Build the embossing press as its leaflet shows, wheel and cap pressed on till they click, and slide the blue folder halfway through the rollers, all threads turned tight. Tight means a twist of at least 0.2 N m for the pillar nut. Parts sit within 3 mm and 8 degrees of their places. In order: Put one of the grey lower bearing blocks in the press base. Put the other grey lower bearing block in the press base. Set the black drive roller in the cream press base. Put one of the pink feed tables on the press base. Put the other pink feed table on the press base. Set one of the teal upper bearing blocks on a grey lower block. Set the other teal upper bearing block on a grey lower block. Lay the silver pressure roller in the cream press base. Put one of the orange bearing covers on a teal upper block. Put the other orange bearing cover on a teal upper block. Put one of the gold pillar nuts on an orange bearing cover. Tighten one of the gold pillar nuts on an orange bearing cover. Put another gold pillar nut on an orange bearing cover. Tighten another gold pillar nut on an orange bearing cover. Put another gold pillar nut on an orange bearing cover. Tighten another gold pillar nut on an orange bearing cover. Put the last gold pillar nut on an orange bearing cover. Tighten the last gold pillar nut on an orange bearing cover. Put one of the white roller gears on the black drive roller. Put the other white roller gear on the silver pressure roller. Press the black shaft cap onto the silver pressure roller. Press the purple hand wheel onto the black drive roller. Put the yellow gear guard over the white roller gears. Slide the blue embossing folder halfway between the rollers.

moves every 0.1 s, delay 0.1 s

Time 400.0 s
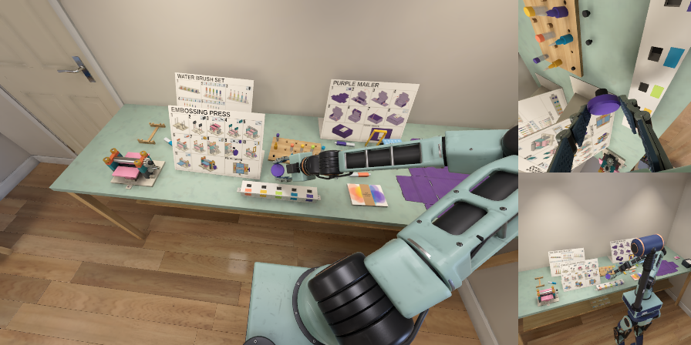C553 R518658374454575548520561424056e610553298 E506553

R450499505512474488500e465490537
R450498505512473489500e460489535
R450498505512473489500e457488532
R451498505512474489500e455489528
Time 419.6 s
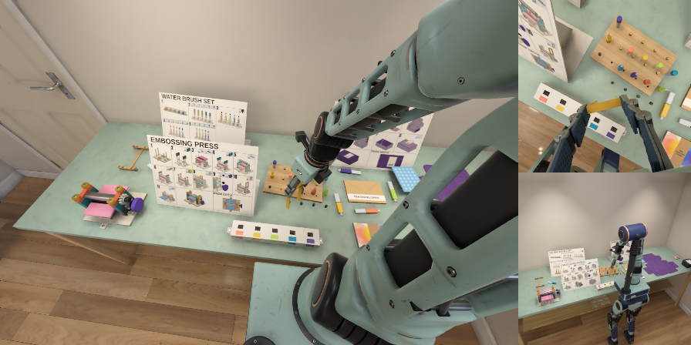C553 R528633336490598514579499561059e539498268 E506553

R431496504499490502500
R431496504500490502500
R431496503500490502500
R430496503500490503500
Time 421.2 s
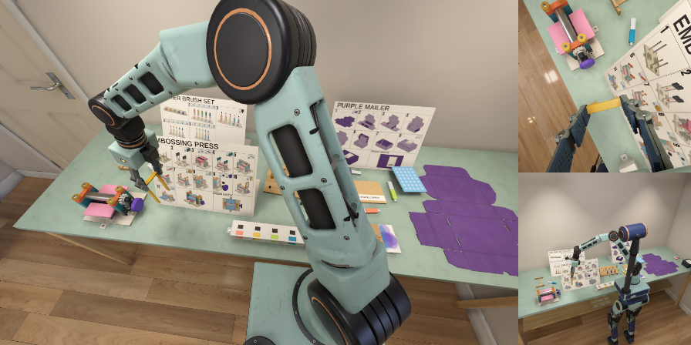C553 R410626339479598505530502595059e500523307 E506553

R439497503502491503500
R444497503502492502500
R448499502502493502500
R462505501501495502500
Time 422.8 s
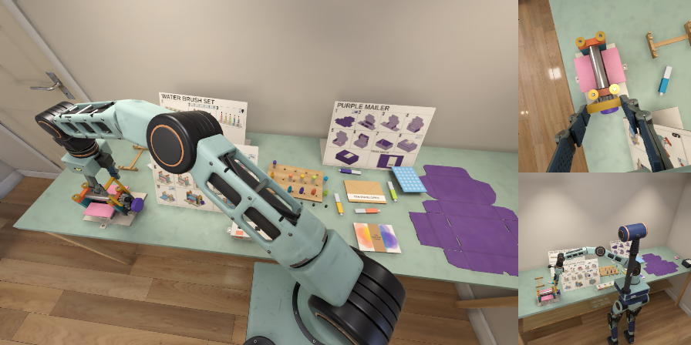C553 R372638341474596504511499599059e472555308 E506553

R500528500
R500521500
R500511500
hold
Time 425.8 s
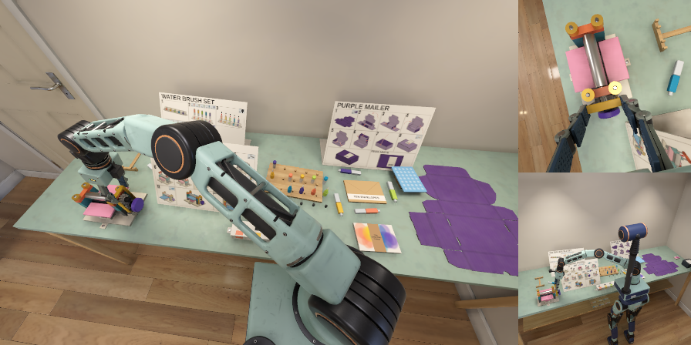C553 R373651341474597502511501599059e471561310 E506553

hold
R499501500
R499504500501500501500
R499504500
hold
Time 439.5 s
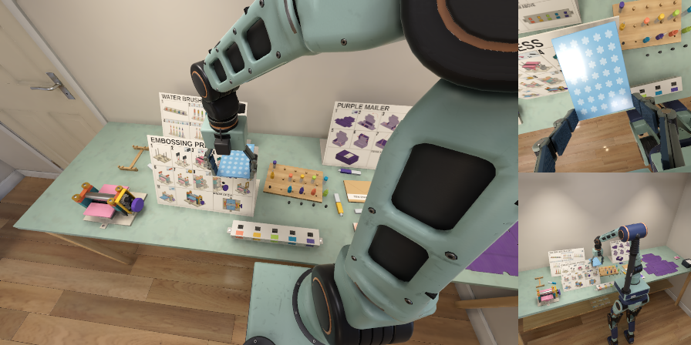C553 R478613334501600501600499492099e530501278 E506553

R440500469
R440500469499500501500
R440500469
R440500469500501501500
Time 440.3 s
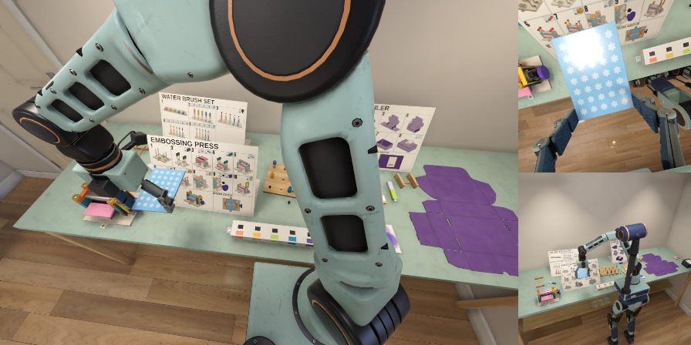C553 R422613305501600500599499490099e500514291 E506553

R444516471
R450531474
R459545479
R470557485
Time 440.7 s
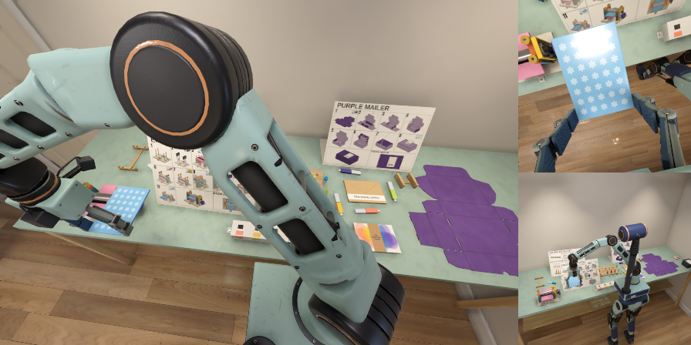C553 R402621294501600500599499489099e485524291 E506553

R481561491e474532504
R489562496e479530506
R495555499e484525505
R499541501e490518504
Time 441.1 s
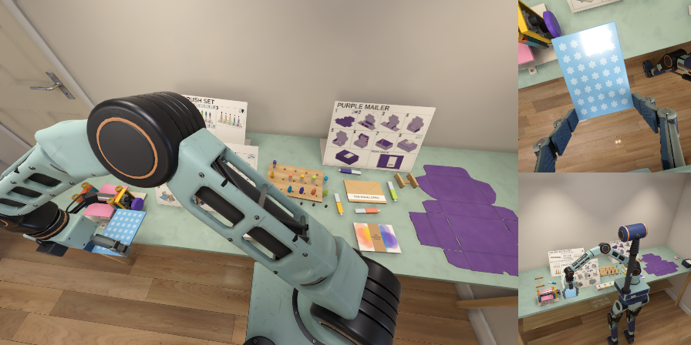C553 R392647288501600500599499488099e471539292 E506553

R501527501
R501511501
hold
hold
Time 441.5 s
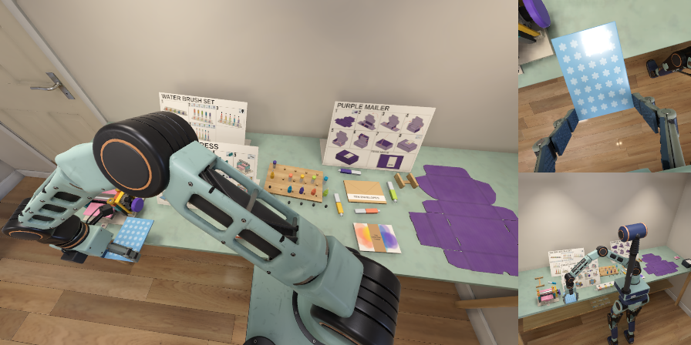C553 R391660288500600500599500489099e467545293 E506553

R500500501
hold
hold
R500500500
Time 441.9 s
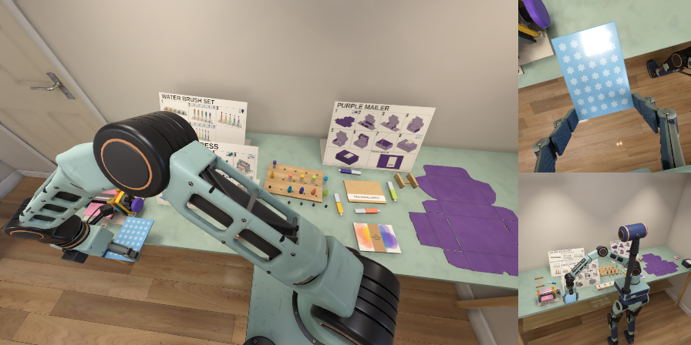C553 R391660288500600500599500489099e467545293 E506553

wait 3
B500502500
B500506500
B500512500
B500517500
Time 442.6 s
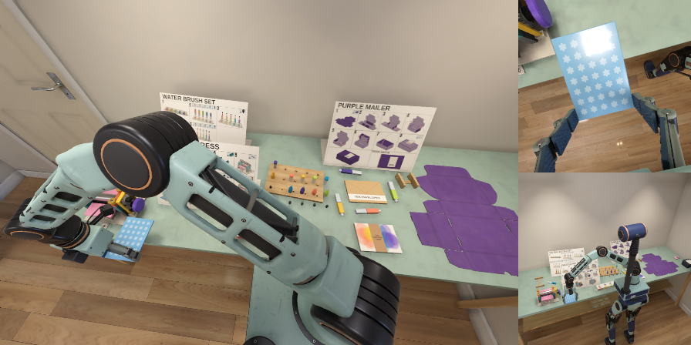C553 R391660288500600500599500489099e467545293 E506553

B501522500
B501526500
B501530500
B500533499
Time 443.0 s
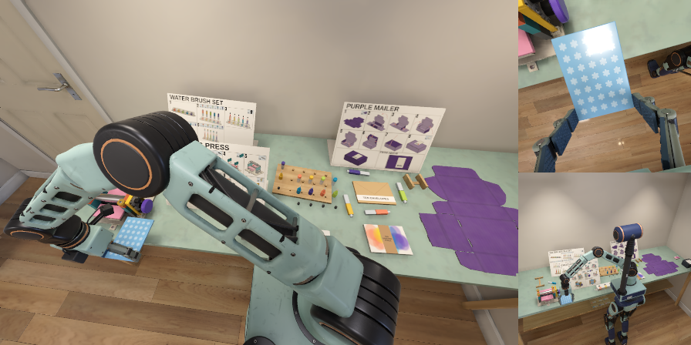C553 R391660288500600500599500489099e469545292 E506553

B501535499
B501536500
B501535500
B500534500
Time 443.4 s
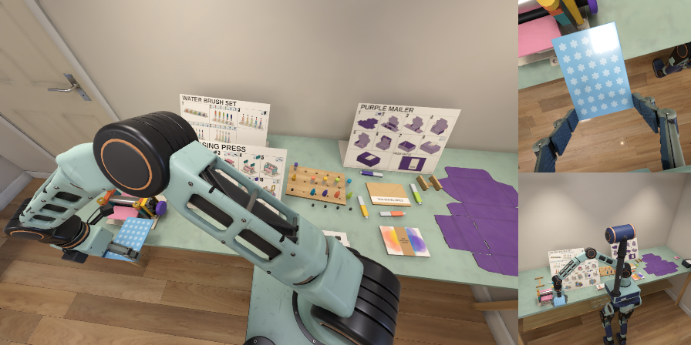C553 R391660288500600500599500489099e469545292 E506553

B500533500
R500500500 B501531500
B501528500
B501524500
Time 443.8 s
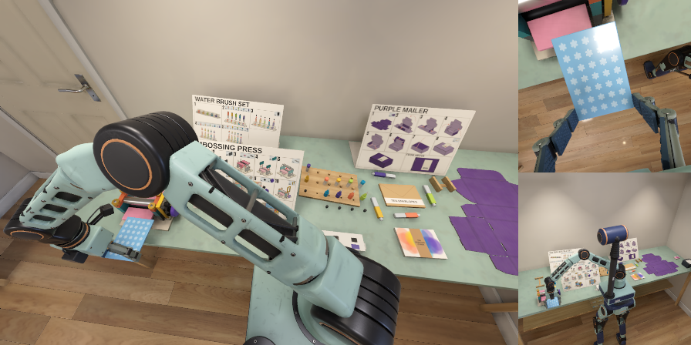C553 R391660288500600500599500489099e469545293 E506553

B500519499
B500514499
B500509500
hold
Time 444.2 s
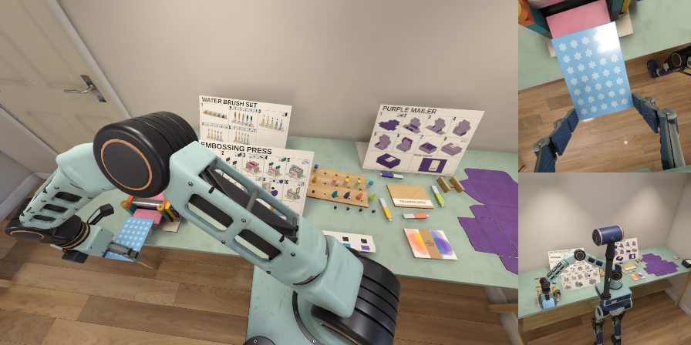C553 R391660288500600500599500489099e468545293 E506553

hold
hold
R501499508
R502499516
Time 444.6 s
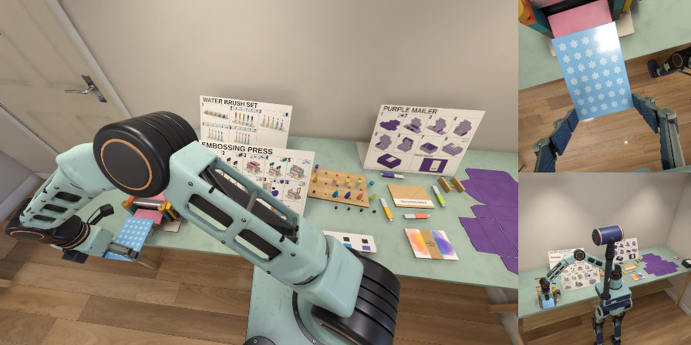C553 R391660289500600500599500489099e467545293 E506553

R503502522
R503506523
R502511516
R501513505
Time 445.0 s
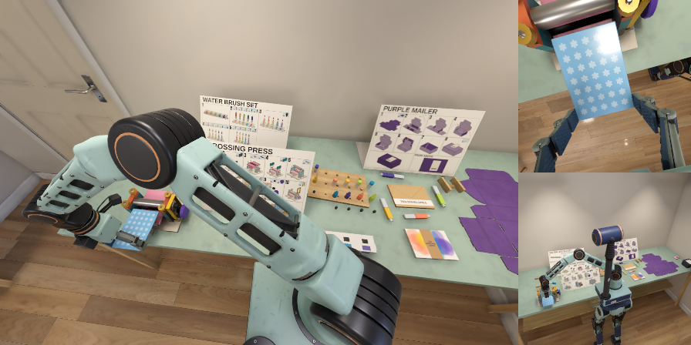C553 R393661298500600500599500489099e469547297 E506553

R500509500
hold
hold
hold
hold
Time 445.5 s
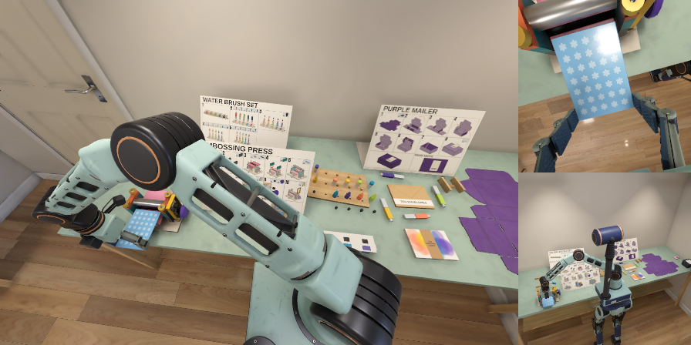C553 R393664298500600500599500489099e468549297 E506553

hold
R500499499
hold
hold
R500499500
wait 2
R499504502
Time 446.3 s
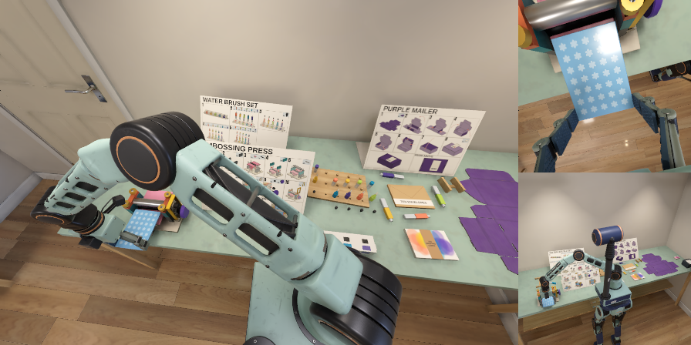C553 R393664298500600500599500489099e468548297 E506553

R499508503500499500500
R500508505
R500504506
R500501505
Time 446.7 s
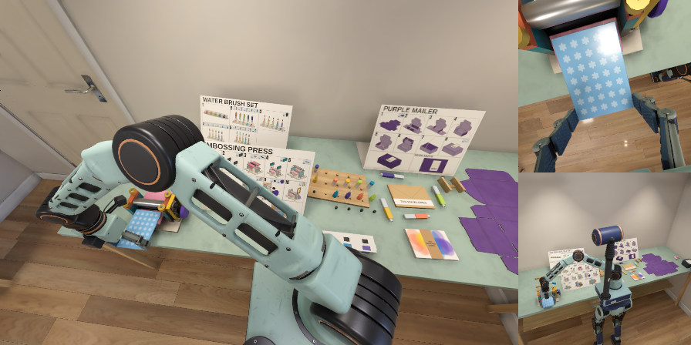C553 R392667300500600500599500489099e467551298 E506553

hold
hold
hold
R500500501
R501500503
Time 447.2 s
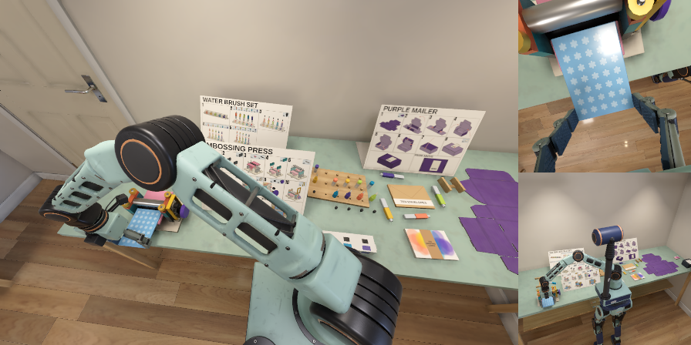C553 R392667301500600500599500489099e467551298 E506553

R501500505
R501499506
R501500506
R501500506
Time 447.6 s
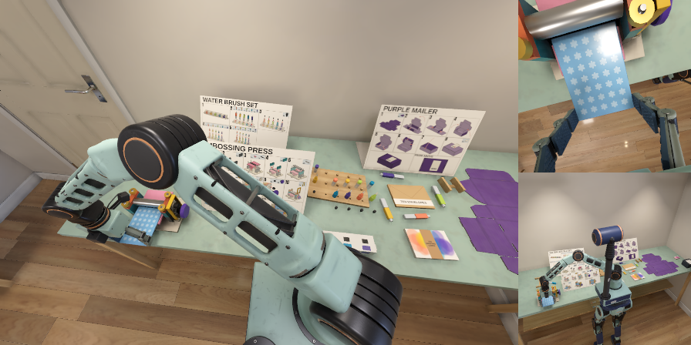C553 R393667303500600500599500489099e468551299 E506553

R500500505501499500500
R500500505
R501500505
R501500506
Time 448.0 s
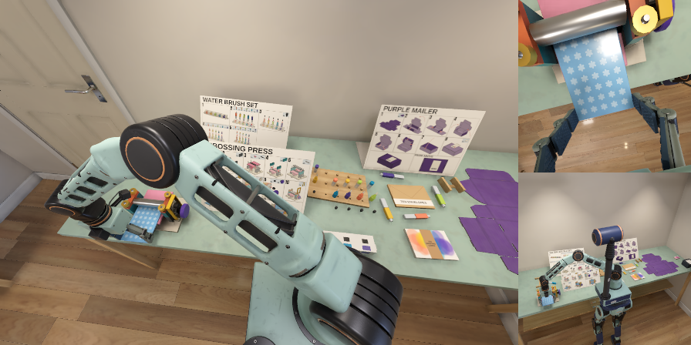C553 R393667305500600500600500490099e468552300 E506553

R501499506
R501499506
R501499506
R501500506
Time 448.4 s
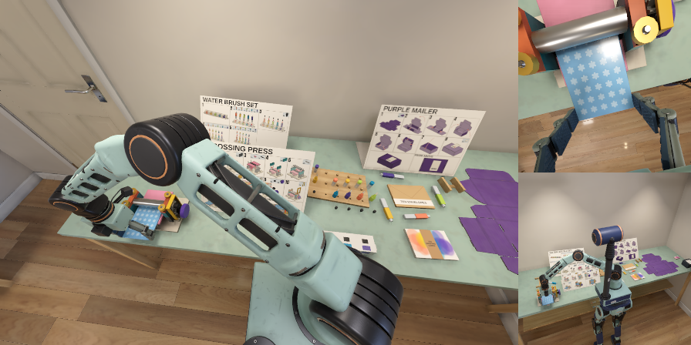C553 R393667308500600500600500490099e469552301 E506553

R500500506
R500500506
R501499506
R501499505
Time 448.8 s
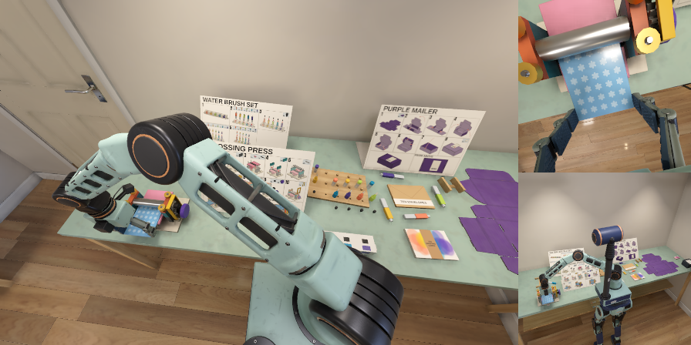C553 R393667310500600500600500490099e469552302 E506553

R501499505
R501500506
R501500506
R500499506
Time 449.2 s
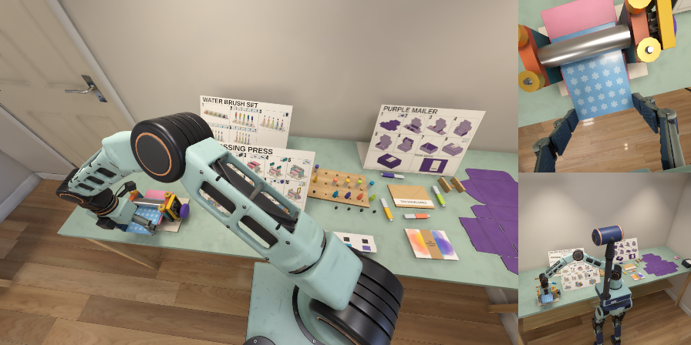C553 R394667313500600500600500490099e469553303 E506553

R500499506
R500499506
R501500506
R501500506
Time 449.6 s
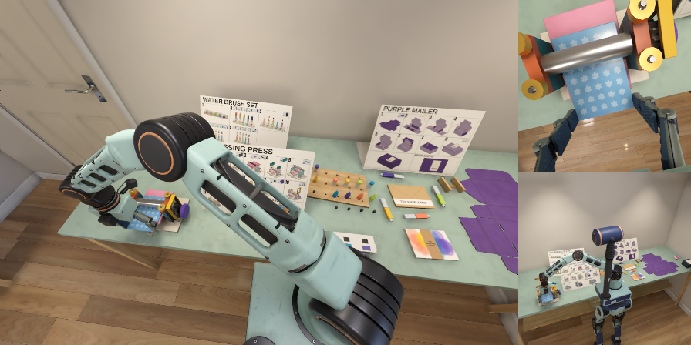C553 R394667316500600500600500490099e470554304 E506553

R501500505
R501500505
R501500505
R501500506
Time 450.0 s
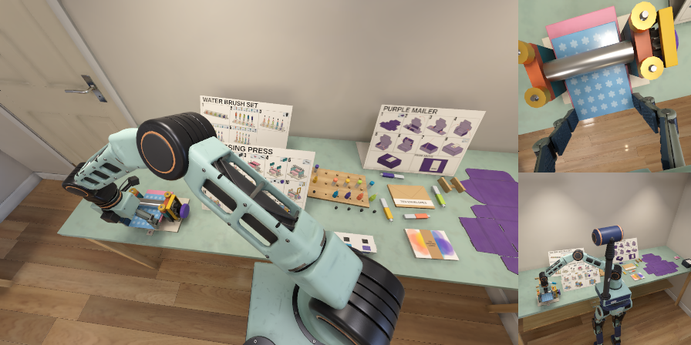C553 R394667318500600500600500490099e470554305 E506553

R501500506
R500500506
R500500505e502504506
R501500505e503504507
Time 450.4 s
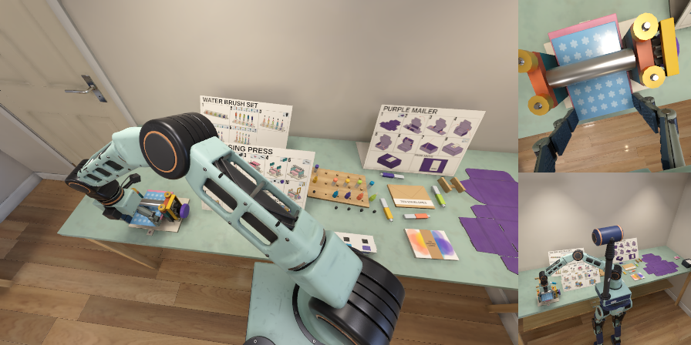C553 R394667320500600500600500490099e470555306 E506553

R501500506e501503504
R501500506499500500500e500502501
R501500504e500501501
hold
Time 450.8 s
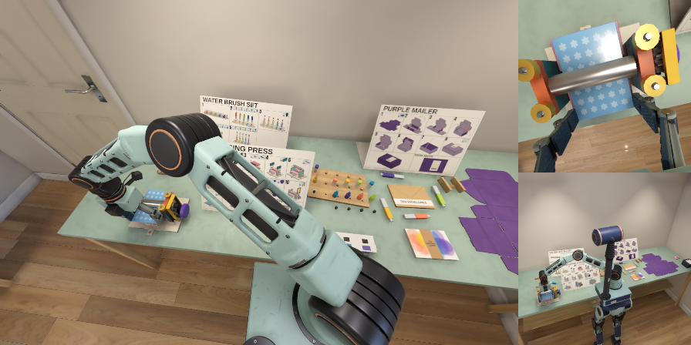C553 R395667323500600500600500490099e471556308 E506553

hold
hold
R499500500
hold
R499501500501500500500
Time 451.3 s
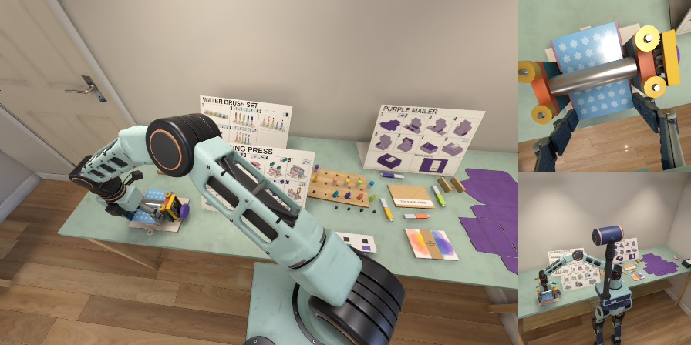C553 R395667323500600500600500490099e471556308 E506553

hold
R499500500
hold
hold
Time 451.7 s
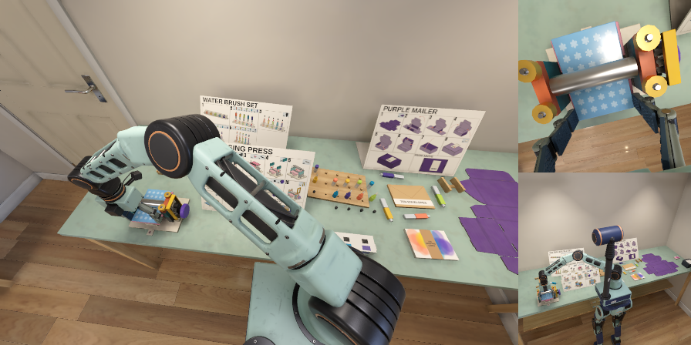C553 R395667323500600500600500490099e471556307 E506553

R500500499500500500511
hold
hold
hold
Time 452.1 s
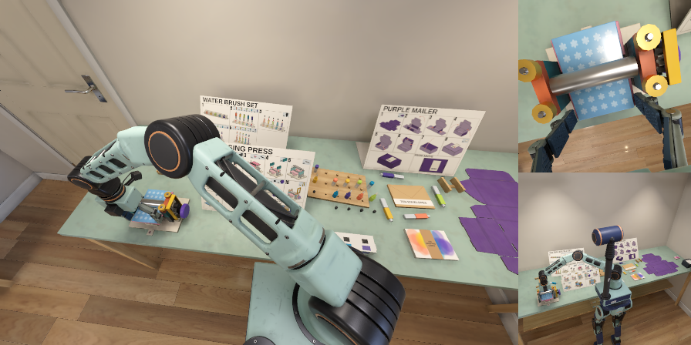C553 R395667323500600500600500490110e471557307 E506553

hold
hold
R500491500
R500481500
R500470500
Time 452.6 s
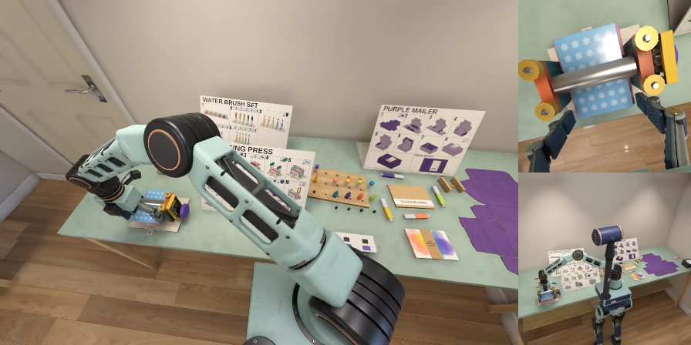C553 R395665323500600500600500490110e471556307 E506553

R500465500
R500461498
R500461494
R498463486
